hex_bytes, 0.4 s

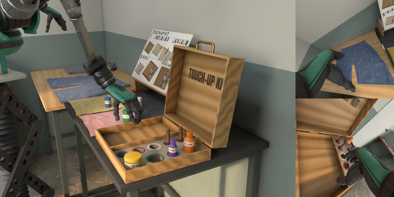R -86 394 975, 1 100 0, 94 -1 -35, 66, tips 15 6 125, 21 88 126, 4 87 125, -12 88 122, -28 89 109. L -538 126 1724, 0 100 0, -67 0 -74, 96, tips 15 12 123, 21 -106 124, 4 -106 125, -13 -107 122, -28 -104 102. Base. Camera 509, -1 31 95, 100 3 0

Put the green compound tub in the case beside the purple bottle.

B2A6977F780480F6B74D6800800800800800800800800800800800800800800800800800800800800800000800800800800800800800800800800800800800800800800800800
